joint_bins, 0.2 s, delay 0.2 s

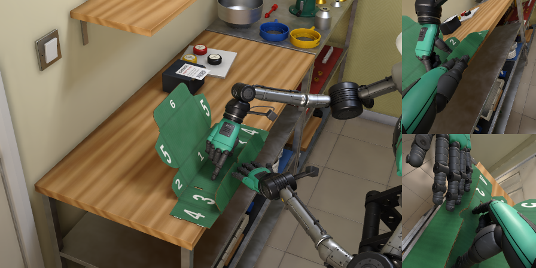R joints 53 9 -38 72 57 -77 -52, 568 14 851, 12 -2 -99, 12 99 0, 75, tips 13 -14 122, 14 108 122, 7 44 74, -10 40 67, -21 39 60. L joints 35 60 -49 120 70 -42 -1, 424 93 845, -2 -26 -97, -65 73 -18, 29, tips 56 -104 74, 27 -144 97, 4 -153 102, -15 -144 99, -42 -124 83. Torso joints 250. Base. Camera 253 1205 1863, 25 -77 -59, -95 -32 2

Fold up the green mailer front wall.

128 128 128 127 128 128 128 160 128 129 129 129 126 129 128 128 128 128 128 128 128 128 128 128 128 128 127 128 128 128 77 128 128 128 128 128 128 128 128 128 127 128 127 129 128 129 128 128 128 128
